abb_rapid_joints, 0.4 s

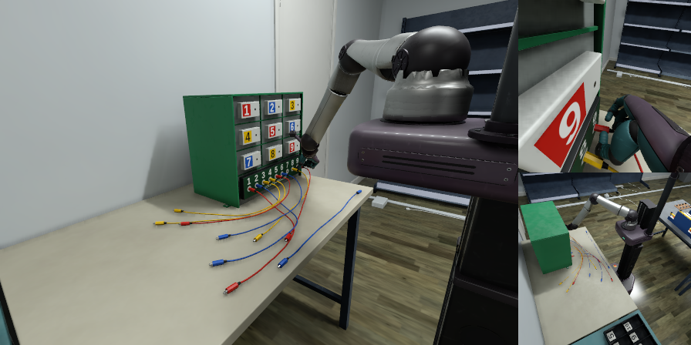R joints 49 81 17 70 46 -30 -2, 583 -451 57, 51 -5 -86, -5 -100 3, 9, tips 16 31 106, 17 66 108, 7 44 69, -10 42 59, -21 39 54. Torso joints 867. Base. Camera -10 576 418, 61 -73 -31, -77 -64 -3
MoveAbsJ [48.9,80.9,16.8,70.1,45.6,-29.6,-2.0], vmax, fine, tool0;
g_MoveTo 9.3;
Set_thumb [16.2,30.6,106.0];
Set_index [17.4,66.3,107.6];
Set_middle [6.8,43.5,68.9];
Set_ring [-9.8,42.4,59.5];
Set_little [-21.3,39.1,53.9];
Set_torso [866.5];
Set_base [0.0,0.0,0.0];

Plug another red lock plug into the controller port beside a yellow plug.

MoveAbsJ [50.1,77.9,17.2,74.7,43.8,-30.7,-0.3], vmax, fine, tool0;
g_MoveTo 18.2;
Set_thumb [19.1,20.7,107.2];
Set_index [17.2,66.2,108.1];
Set_middle [5.8,43.5,73.8];
Set_ring [-9.8,39.4,64.5];
Set_little [-21.7,40.2,58.2];
Set_base [0.1,0.0,0.1];
